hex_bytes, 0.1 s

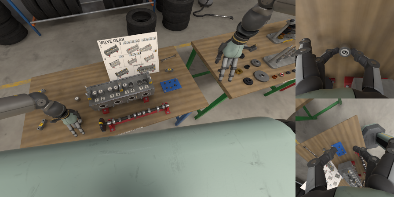R 381 468 429, 0 100 -1, -4 -1 -100, 42, tips 0 -31 145, 23 102 129, 0 29 147, -23 102 129. L -459 754 199, 0 100 -1, -29 1 96, 27, tips 0 24 144, 23 -89 140, 0 -21 146, -23 -87 140. Base. Camera 783, 0 90 44, 100 0 0

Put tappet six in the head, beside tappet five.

800800800800800800AA68008008008008008008008008008008008007E280F757800800800E6A80080080080080080080080080080081380C800800800
